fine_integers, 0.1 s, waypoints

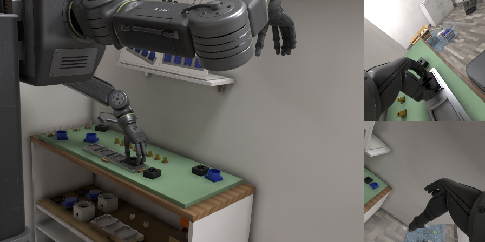R 400 -405 455, 0 0 -100, 100 0 0, 81, tips 13 -10 103, 18 89 104, 3 90 105, -11 90 102, -24 88 86. L 394 57 48, 1 -1 -100, 3 100 -1, 41, tips 13 -12 104, 20 -66 105, 6 -66 105, -8 -35 47, -18 -35 43. Base. Camera -501 -945 550, 72 64 -26, 68 -73 6
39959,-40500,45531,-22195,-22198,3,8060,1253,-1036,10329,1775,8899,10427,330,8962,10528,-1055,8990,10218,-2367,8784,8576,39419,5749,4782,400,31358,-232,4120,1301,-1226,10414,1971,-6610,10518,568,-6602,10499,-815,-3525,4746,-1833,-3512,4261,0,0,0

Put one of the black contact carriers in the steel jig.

40026,-40567,45475,-22201,-22212,9,8060,1252,-1034,10329,1776,8898,10428,330,8961,10529,-1056,8989,10218,-2368,8783,8577,39428,5755,4804,402,31356,-294,4969,1285,-670,10432,1988,-7159,10534,554,-7105,10521,-827,-3449,4832,-1781,-3424,4330,-7,-10,-3
